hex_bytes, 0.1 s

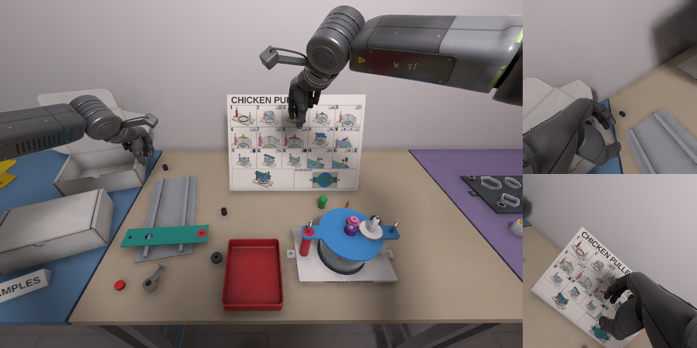R 90 262 508, 0 100 5, -10 -5 99, 30, tips 14 24 124, 24 69 126, 6 69 126, -10 40 66, -22 39 60. L -350 409 539, 0 100 4, 16 4 -99, 30, tips 15 -24 124, 24 -69 125, 6 -69 125, -10 -40 66, -22 -39 59. Base. Camera 546, 0 66 75, 100 0 0

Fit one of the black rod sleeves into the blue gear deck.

800800800800800800AF78008008008008008008008008008008008008008008008176F38D67FC7F97B4AF2800800800800800800800800800800800800800800800800800800
